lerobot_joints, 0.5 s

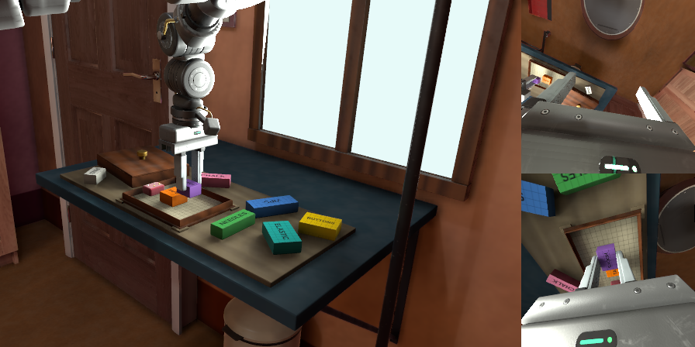R joints 102 37 -124 102 -62 4 79, 516 -303 73, -1 0 -100, -97 26 0, 29. L joints 129 7 -85 128 -71 35 -141, 315 34 338, 0 0 -100, 0 100 0, 110. Torso joints 687. Camera -203 -779 407, 86 38 -34, 42 -90 5
{"right_j1.pos": 102.2, "right_j2.pos": 36.7, "right_j3.pos": -123.9, "right_j4.pos": 102.1, "right_j5.pos": -62.4, "right_j6.pos": 4.5, "right_j7.pos": 78.5, "right_grip.pos": 26, "left_j1.pos": 128.7, "left_j2.pos": 7.1, "left_j3.pos": -84.7, "left_j4.pos": 128.1, "left_j5.pos": -71.0, "left_j6.pos": 35.5, "left_j7.pos": -141.1, "left_grip.pos": 100, "t1.pos": 687.1}

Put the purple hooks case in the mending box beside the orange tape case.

{"right_j1.pos": 101.1, "right_j2.pos": 36.8, "right_j3.pos": -123.9, "right_j4.pos": 101.9, "right_j5.pos": -61.5, "right_j6.pos": 2.9, "right_j7.pos": 78.4, "right_grip.pos": 24, "left_j1.pos": 128.7, "left_j2.pos": 7.1, "left_j3.pos": -84.7, "left_j4.pos": 128.0, "left_j5.pos": -71.1, "left_j6.pos": 35.5, "left_j7.pos": -141.1, "left_grip.pos": 100, "t1.pos": 687.1}
